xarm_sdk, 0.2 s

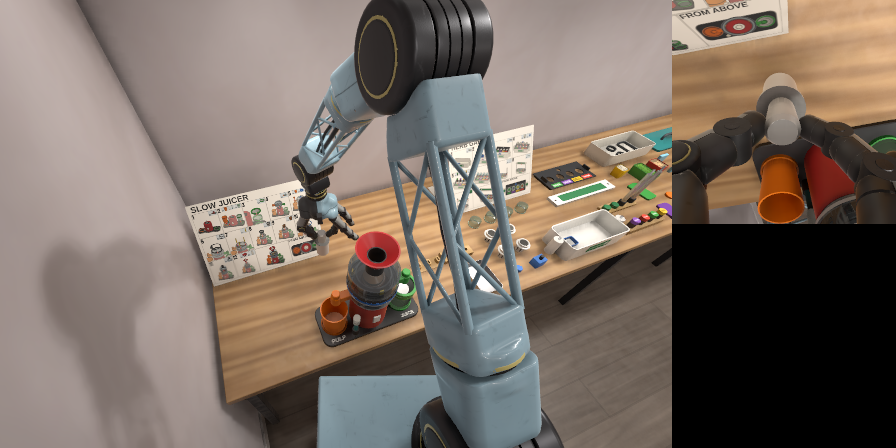R 641 243 209, 2 -5 -100, 12 -99 5, 23, tips 0 -26 175, 30 100 174, 0 21 178, -30 103 173. Base. Camera 18 203 983, 65 -1 -76, -1 -100 0
arm.set_servo_cartesian([640.5, 243.2, 208.6, 177.0, -0.5, 6.9])
arm.set_gripper_position(130)
arm.move_thumb(0.0, -25.8, 175.3)
arm.move_index(30.3, 99.7, 174.2)
arm.move_middle(0.0, 20.7, 177.6)
arm.move_ring(-30.3, 102.9, 173.5)
base.move(0.0, 0.0, 0.0)

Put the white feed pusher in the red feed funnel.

arm.set_servo_cartesian([640.5, 243.4, 268.4, 177.0, -0.1, 7.0])
arm.set_gripper_position(46)
arm.move_thumb(0.0, -12.3, 170.7)
arm.move_index(30.3, 96.1, 175.5)
arm.move_middle(0.0, -1.1, 168.8)
arm.move_ring(-30.3, 108.0, 169.9)
base.move(0.1, 0.0, 0.0)
